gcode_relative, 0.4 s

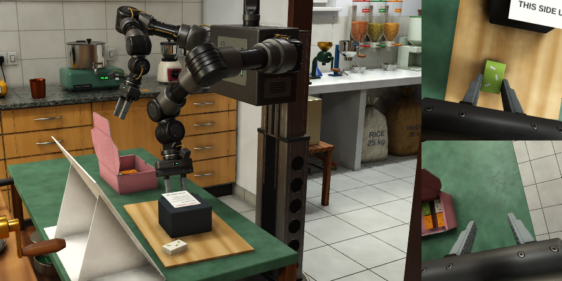R 491 -262 186, 42 0 -91, 0 -100 0, 60. L 499 302 29, 5 36 -93, 99 -15 0, 35. Base. Camera 1121 1677 618, -46 -85 -26, -88 47 0

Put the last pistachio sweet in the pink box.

T2 G91 G1 X3.9 Y-11.0 Z67.8 A-0.1 B-0.1 C-3.0 S30.2
